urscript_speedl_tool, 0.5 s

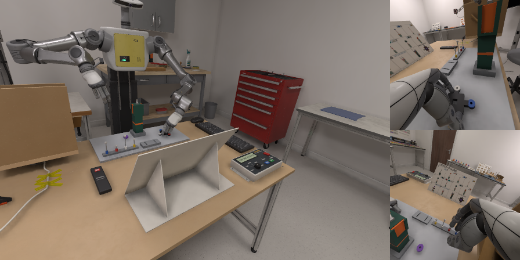R -423 302 931, 21 97 16, 60 0 -80, 18, tips 16 33 134, 25 68 135, 7 67 135, -11 43 71. L -145 536 1102, -40 91 9, 23 0 97, 30, tips 14 -18 125, 17 -82 125, 7 -47 78, -11 -44 69. Base. Camera 557, 4 42 91, 100 -10 0

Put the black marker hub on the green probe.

speedl(in_tool([0.000, 0.000, 0.000, 0.00, 0.00, 0.00]), a=5) # right
rq_move(210) # right
set_thumb([0.000, 0.000, 0.000]) # right
set_index([0.000, 0.000, 0.000]) # right
set_middle([0.000, 0.000, 0.000]) # right
set_ring([0.000, 0.000, 0.000]) # right
speedl(in_tool([0.052, -0.003, -0.077, 0.05, -0.01, -0.10]), a=5) # left
rq_move(221) # left
set_thumb([0.000, -0.006, -0.003]) # left
set_index([0.000, 0.003, -0.001]) # left
set_middle([0.000, 0.000, -0.008]) # left
set_ring([0.000, 0.000, -0.009]) # left
set_base([0.000, 0.000, 0.000])
